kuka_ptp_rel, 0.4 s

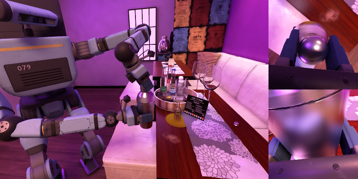R joints 51 -14 -73 57 -160 -1 -155, 615 352 863, 40 91 0, 91 -40 0, 75. L joints 109 46 -112 103 77 -98 -50, 616 352 1005, 14 49 -86, 97 -26 1, 45. Torso joints 222. Camera 1031 -8 1207, -76 54 -37, 60 80 -6

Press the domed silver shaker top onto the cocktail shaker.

R: PTP_REL {A1 0.02, A2 -0.03, A3 -0.03, A4 -0.07, A5 0.01, A6 -0.02, A7 0.01}
R: GRIP(65.4)
L: PTP_REL {A1 -1.17, A2 0.08, A3 -0.40, A4 0.32, A5 -1.39, A6 0.92, A7 0.95}
L: GRIP(35.6)
